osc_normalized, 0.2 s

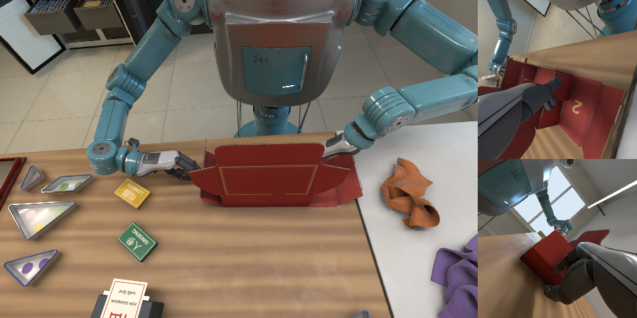R 507 -209 55, 3 60 -80, -7 80 60, 16, tips 15 25 124, 15 68 125, 6 44 74. L 496 146 59, 40 14 -91, 20 95 23, 0, tips 64 -96 80, 23 -80 105, 5 -84 111. Base. Camera 808 -10 633, -52 -11 -84, -10 99 -7

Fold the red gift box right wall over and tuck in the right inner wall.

[-0.008, 0.092, 0.082, 0.166, 0.018, -0.001, 0.66, 0.000, 0.000, 0.000, 0.000, 0.000, 0.000, 0.000, 0.000, 0.000, 0.000, 0.000, 0.000, 0.000, 0.000, 0.000, 1.00, 0.000, 0.000, 0.000, 0.000, 0.000, 0.000, 0.000, 0.000, 0.000, 0.000, 0.000, 0.000]
